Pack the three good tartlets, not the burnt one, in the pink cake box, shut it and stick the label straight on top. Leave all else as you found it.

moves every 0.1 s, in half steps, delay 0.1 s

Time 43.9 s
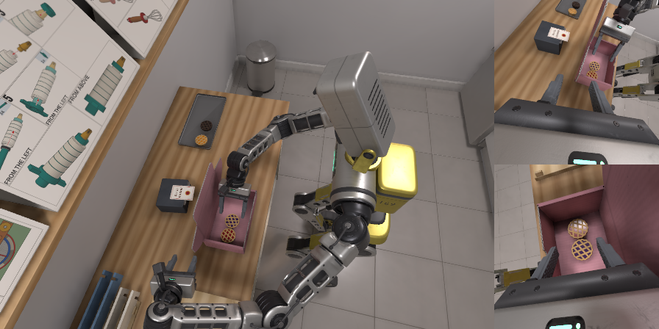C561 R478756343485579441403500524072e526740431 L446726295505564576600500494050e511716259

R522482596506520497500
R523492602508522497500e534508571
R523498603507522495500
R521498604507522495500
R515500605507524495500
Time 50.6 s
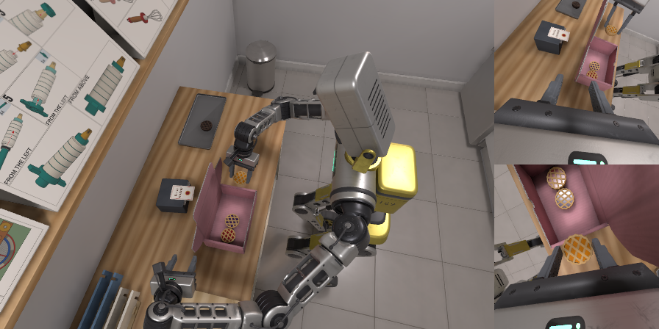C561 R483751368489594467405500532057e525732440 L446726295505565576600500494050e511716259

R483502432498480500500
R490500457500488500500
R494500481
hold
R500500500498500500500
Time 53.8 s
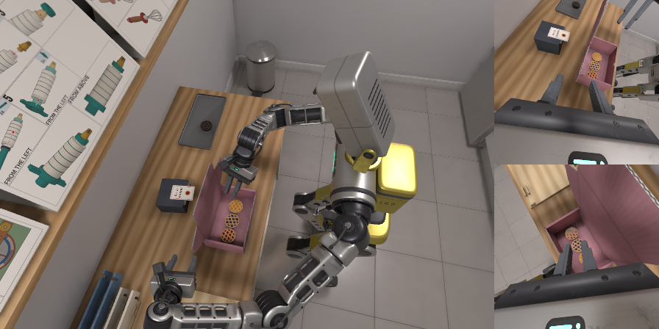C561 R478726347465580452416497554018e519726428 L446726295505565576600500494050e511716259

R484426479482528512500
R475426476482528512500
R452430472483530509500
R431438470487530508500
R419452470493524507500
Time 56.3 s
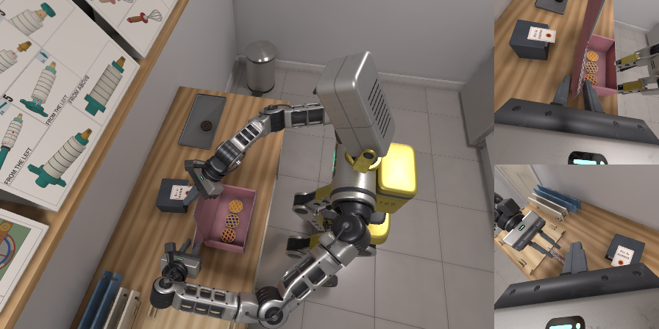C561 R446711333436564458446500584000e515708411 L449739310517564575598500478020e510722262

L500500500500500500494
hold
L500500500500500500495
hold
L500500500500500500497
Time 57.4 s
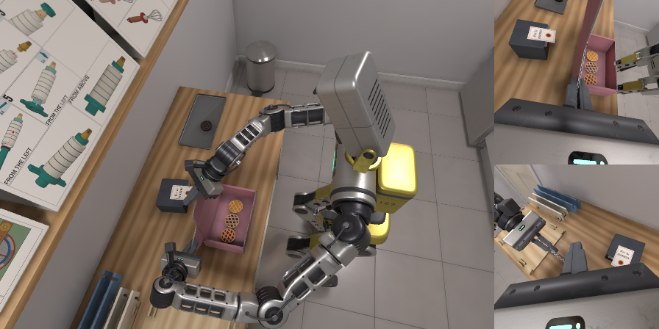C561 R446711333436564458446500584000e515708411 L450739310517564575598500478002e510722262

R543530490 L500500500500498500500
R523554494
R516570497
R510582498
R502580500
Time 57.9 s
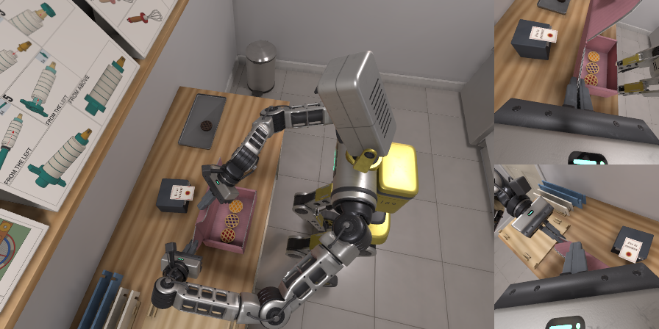C561 R457719331436564458446501584000e516716415 L450739310515564575598500480003e510722261

R509564496
R506560497504500497500
R500560502
R502560502
R498558502
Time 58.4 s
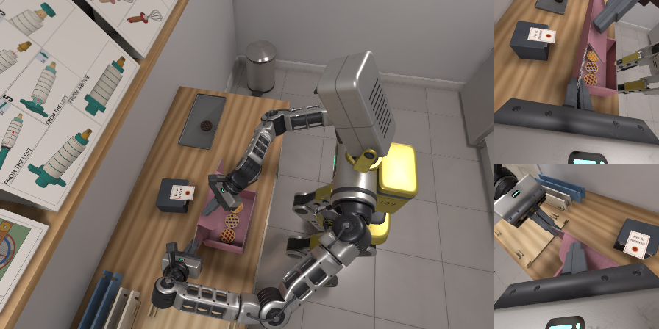C561 R459730330434563458446500584000e517723417 L450739310516564575598501479002e510722261

R496546503
R496544503
R496530503
hold
hold
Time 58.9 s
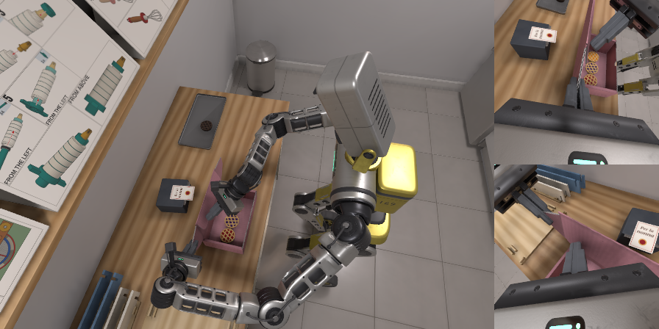C561 R459738330435564458446500584000e518726417 L449739310516564575598500479002e510722262

hold
R540498507502500498500
R584490513503496495500e506516521
R596484523503492495500
R588482535505490493511
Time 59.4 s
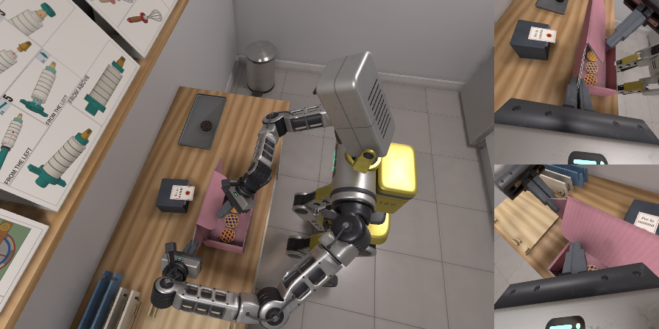C561 R471736332437565457444500583000e519728420 L450739310516564575598500479002e510722262

R568482559508484490500
R546480581510478490517
R530482594510476490500
R522482598510474490509
R520480598510474490500
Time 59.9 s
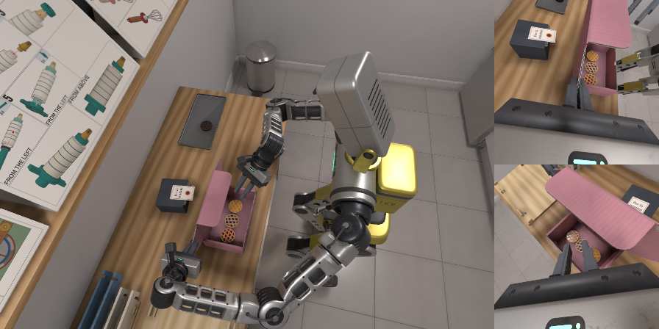C561 R486731351451573453430499571029e522727437 L450739310516564575598500479002e510722262

R518480598510474490511
R508482596512472490500
R495484593514470489500
R474486580516470489500
R453490566517470491500
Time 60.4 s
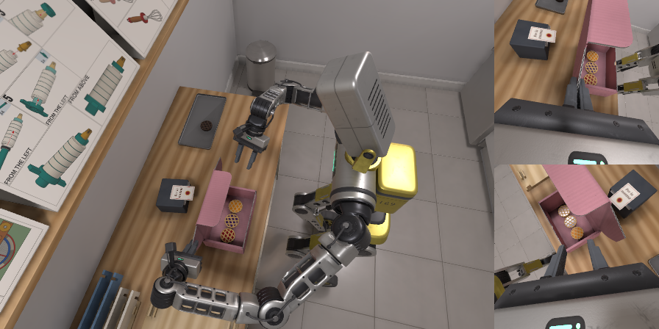C561 R486726379473584452412499547040e530720458 L450739310516564575598500479002e510722262

R437492552517472491500
R429496544519472492497
R432510531517474495497
R444524516513480495500
R465540500508490499500
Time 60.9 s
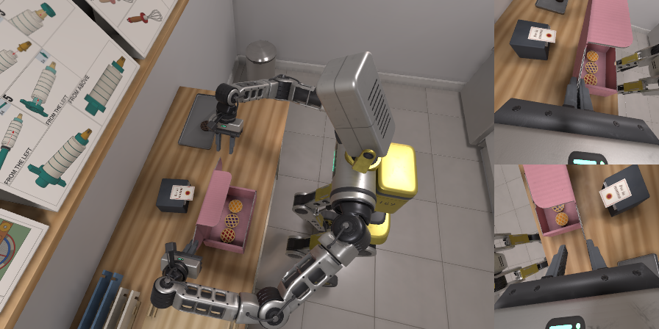C561 R469727390491591460403501524037e524712451 L450739310516564575598500479002e510722262

R483550485504496501495
R492556479
R494552479
R495532487
hold
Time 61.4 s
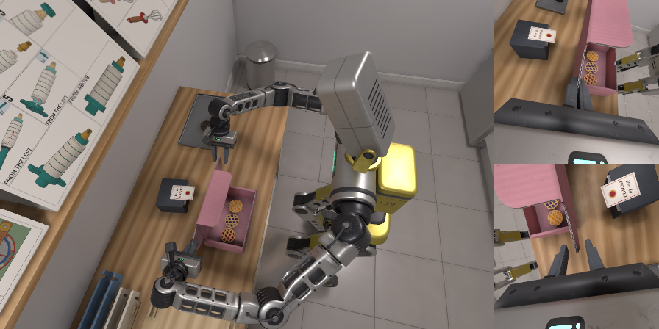C561 R466740385492592462402500522032e523717448 L450739310516564575598500479002e510722262

R500500500
R500498500500500500494
hold
R500500500500500500494
hold
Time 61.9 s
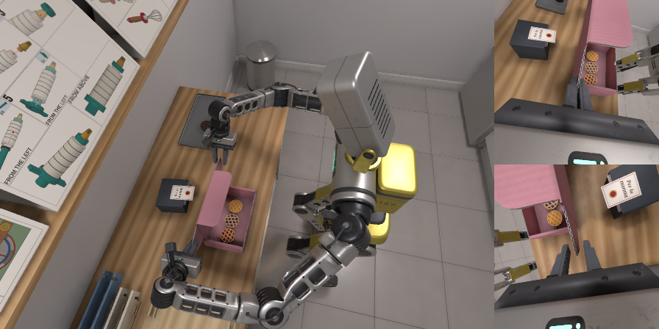C561 R466740385492592462402500522020e523717448 L450739310516564575598500479002e510722262

R500500500500500500494
hold
R500500500500500500495
hold
R500500500500500500497
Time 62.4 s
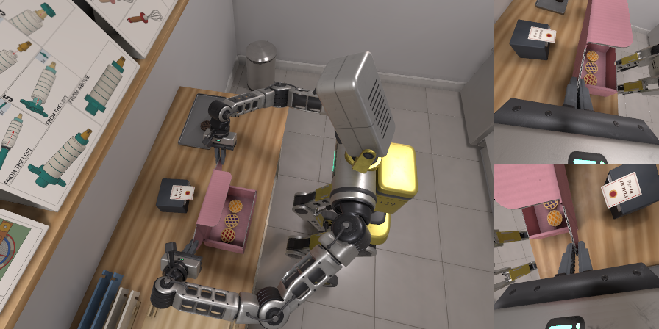C561 R466740385491592462402500522008e523717448 L450739310516564575598500479002e510722262

hold
R500500500500500500497
hold
hold
R508500499500516500504e505512505 L502500500500486500500
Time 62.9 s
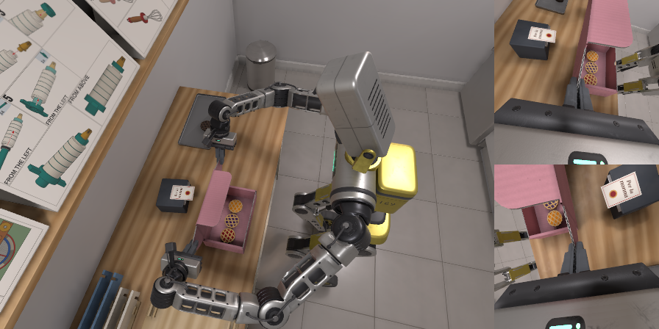C561 R466740385491592462402500522002e523717448 L450739310516564575598500479002e510722262

R515500495500532500500 L506500499500470500500
R517500493500536500500 L512500498500464500500
R517500493500534500500 L514500499500464500500
R515500491500534500500 L514500499500464500500
R515500491500536500500 L514500501500464498500
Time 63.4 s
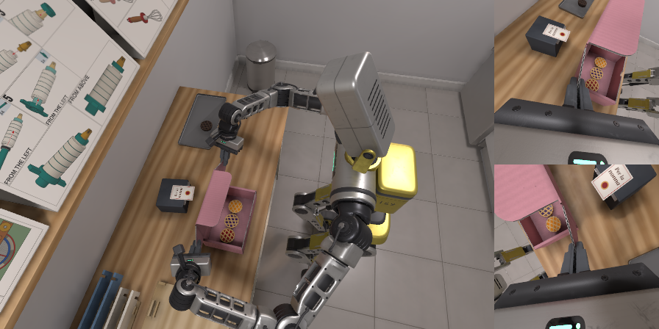C561 R470740384481592466413499549002e525720450 L452739310494564577600501507002e521723251

R514500489500536498500 L513500502500464498500
R514500489500536500500 L513500504500464498500
R512500488500536500500 L513500504500464500500
R512500488500536500500 L513500504498464500500
R512500486500536500500 L511500506498464498500
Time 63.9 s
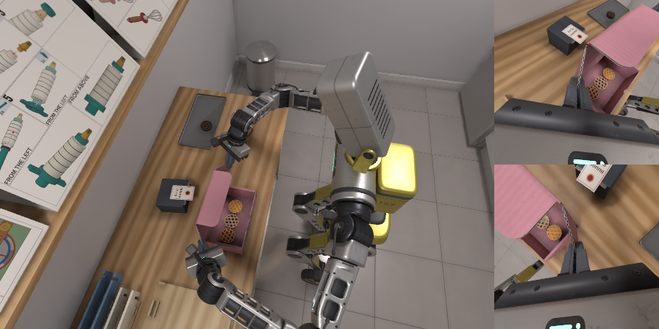C561 R474740380469592475437500578002e525721450 L456739311466564569590500544002e538714239

R510500486500534500500 L511500506500464498500
R507500484500534500500 L511502506500464498500
R507500484500536500500 L512500508498464498500
R507500484500536500500 L510500508500464498500
R505500483500534500500e486476478 L510502508500464498500
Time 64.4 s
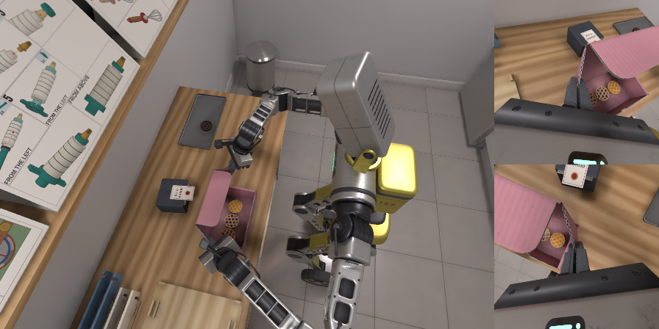C561 R476740377463592486464500593002e523720445 L459739313446564555571501570002e543706236

R503500483500534500500e484462481 L508502511500464498500
R503500483500534500500e486464480 L508502511500464498500
R503500483500534500500e485464474 L506502513500464498500
R501500484500536500500e487466474 L505502513500464498500
R499500482500536500500e489468472 L505502513500464498500
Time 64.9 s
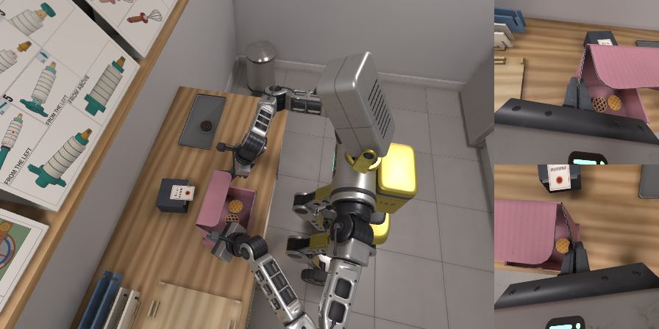C561 R477740372461592499497500600002e519712439 L461739316430564532542500591002e540711238

R499500482500534500500e488462466 L502502512500468498518
R497500482500534500500e490464469 L502502510500480500500
R497500484500532500500e490472467 L502500510502494500532
R498500490500520500500e496482480 L505500515
L506500521500502498520
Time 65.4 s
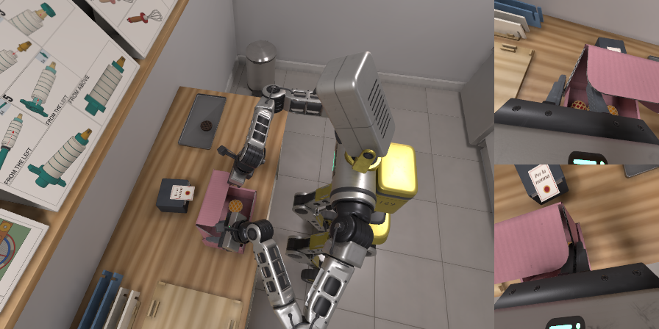C561 R477740367462592511528500596002e516703431 L462739319425564518523500597040e530723245

L507500525
L506500523500502500518
L506500523500506500500
L508500523500512500512
L512500520500520500500
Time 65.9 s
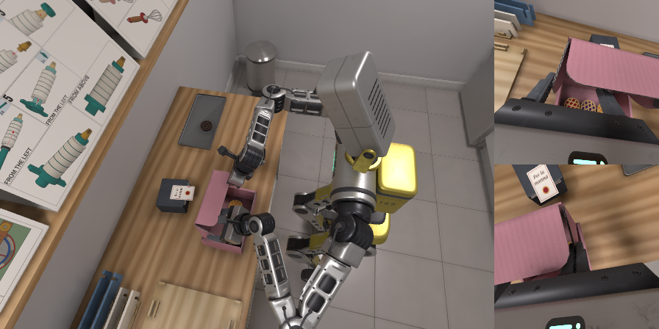C561 R477740367463592511529500596002e516702430 L464739326427564522529500596091e526727249

L515500514500528500500
L515500505500534500500
L514502501500536500500
L514502497500538500500
L511500494502534500500
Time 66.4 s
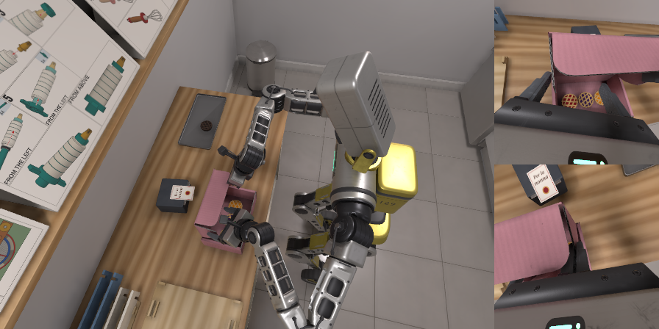C561 R477740367462592511529500596002e516702430 L468739327437564543557501582091e535717241

L505498495502520500500
hold
hold
R506504497501500508500 L511504496500516500500
R511508496503500516500 L523506490500532500500
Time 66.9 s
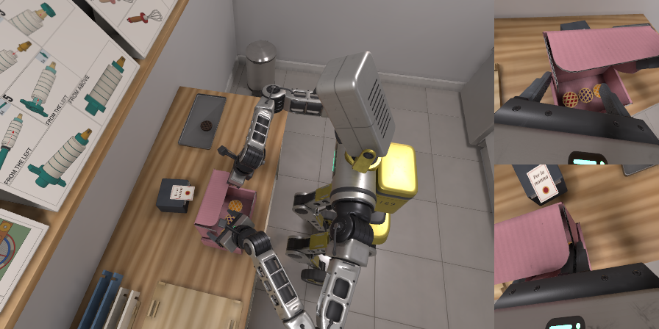C561 R477740367460591512529500596002e516702430 L469739326444564552568500574091e540711238

R515512495504500522500e503474506 L528508485500536500500
R518516497507500525500e500474502 L530512486500536500500e533450490
R518518497507500527500 L530512484500536500500
R518520497507498529500 L528514485500534500500
R518524497508496531500e497494486 L526518487500528500500
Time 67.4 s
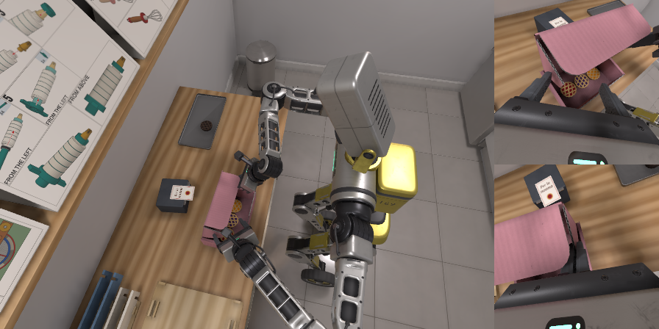C561 R482745366439577517529502596002e516700429 L477742322464565567588500548091e549698235

R518522497509494529500e498476478 L524518487500524500500
R518524497509492529500e498468470 L523518492
R516526499511492526500e498472468 L519520492500506500500
R514522499511492524500e499474462 L517520495
R510520500508492521500e501478461 L515516493500500500510
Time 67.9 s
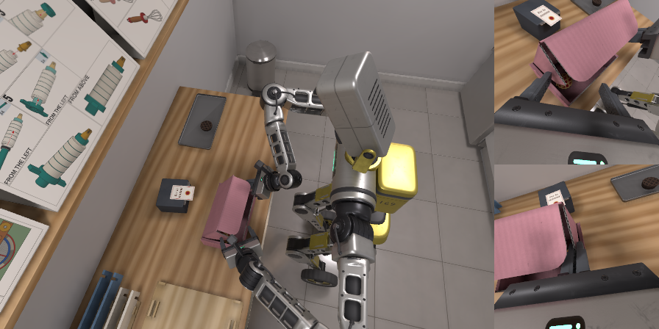C561 R486751366419556519522500597002e515693421 L483748319471564571593500538090e551693235

R506518501508496519500e499494464 L513502481
R506516501505498517500 L509482470500502500511
R504514499503500516500 L508454468
R504512499502500512500 L507434474
R502506500501500506500 L506454487500500500500
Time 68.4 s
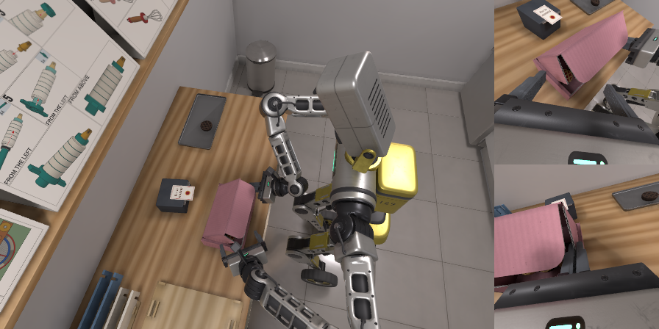C561 R488755366411542519520498598002e515693414 L485741313471564571593500538110e557687235

L501484496
hold
hold
R500500500500500500490 L481482520497510492500
L465462541495520485500
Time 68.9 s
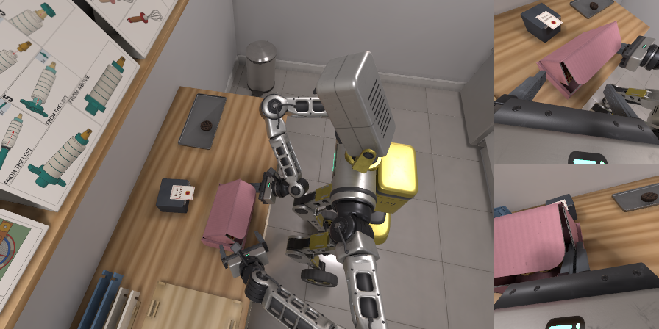C561 R488755366411541519520498598002e515694413 L485735313475566571594498534110e557687235

L461464544495520483500
L467470541495516485500e388652533
L477484549496512489500e398614552
L494510568497508492500
L507534568497504496496
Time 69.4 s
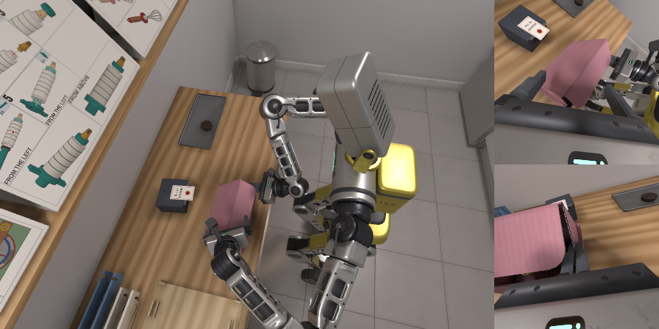C561 R488755366411541519520498598002e515694413 L477729326493570571597487522110e534715241

L511542547
L507546529500500500495
L506548519
R500500500500500502512 L504540511
L503520506
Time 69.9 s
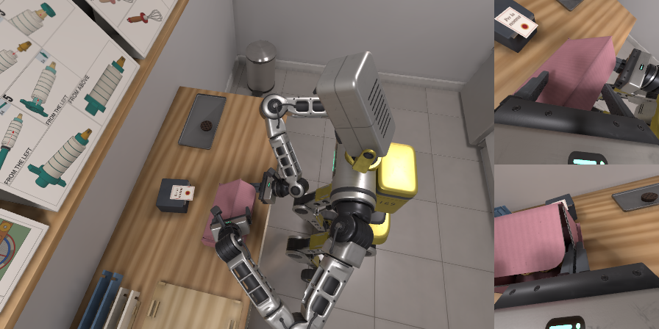C561 R488755366411541519520498598007e515694413 L479742336495571570597487521101e528724246

R500500500500500500500
hold
R510496498
R533484492e501492486
R547478489e505478471
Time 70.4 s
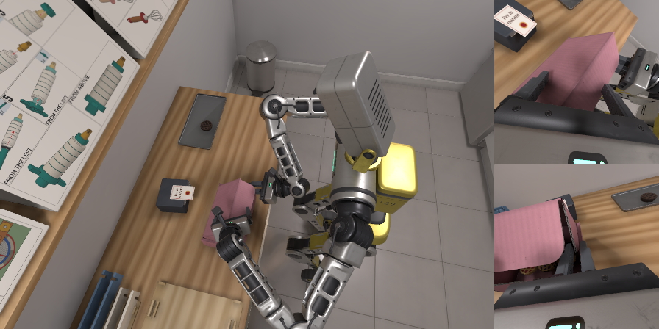C561 R490755366411541519520498598014e515694412 L479743336494571570597487521101e529724246

R543480490e506476468
R530486498e506486479
R519494513
R512498532 L500504500501500504493
R512500555 L500512500505500513500
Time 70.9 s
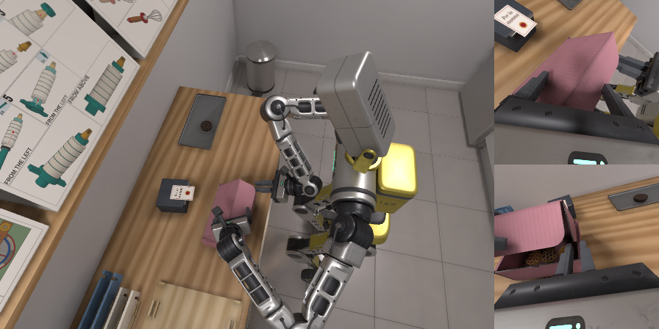C561 R499751366411541519520498598014e516690407 L479743336494571570597488521101e529724246

R498498567499496496500e505464558 L502516500506500521490
R466490569496488491500e518436594 L500516500505500526493
R447484563495482485506 L498516500505500526490
R447478557496476480500 L498518500507500525500
R454474547498474480516 L498518500507500527492
